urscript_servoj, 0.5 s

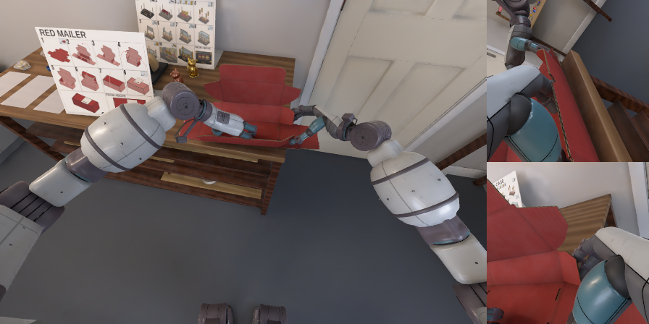R joints 41 42 -19 109 66 -42 44, 714 -167 820, 7 81 -58, 100 -8 0, 105, tips 20 -9 150, 29 126 152, 6 107 154. L joints 68 41 -49 110 70 -59 -54, 682 51 800, 40 -8 -91, 10 99 -4, 102, tips 15 2 153, 28 -123 155, 6 -119 154. Torso joints 408. Base. Camera 212 2 1346, 54 2 -84, 3 -100 0
servoj([0.7168, 0.7386, -0.3292, 1.8976, 1.1485, -0.7398, 0.7637]) # right
rq_move(30) # right
set_thumb([0.020, -0.009, 0.150]) # right
set_index([0.029, 0.126, 0.152]) # right
set_middle([0.006, 0.107, 0.154]) # right
servoj([1.1844, 0.7150, -0.8564, 1.9265, 1.2167, -1.0382, -0.9452]) # left
rq_move(36) # left
set_thumb([0.015, 0.002, 0.153]) # left
set_index([0.028, -0.123, 0.155]) # left
set_middle([0.006, -0.119, 0.154]) # left
set_torso([0.408])
set_base([0.000, 0.000, 0.0000])

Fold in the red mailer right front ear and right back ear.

servoj([0.7240, 0.7322, -0.3331, 1.9022, 1.1337, -0.7492, 0.7790]) # right
rq_move(146) # right
set_thumb([0.020, 0.021, 0.154]) # right
set_index([0.029, 0.097, 0.155]) # right
set_middle([0.006, 0.086, 0.152]) # right
servoj([1.1780, 0.7083, -0.8658, 1.9060, 1.2043, -1.0338, -0.9499]) # left
rq_move(35) # left
set_thumb([0.021, 0.003, 0.153]) # left
set_index([0.029, -0.121, 0.155]) # left
set_base([0.000, 0.000, 0.0001])
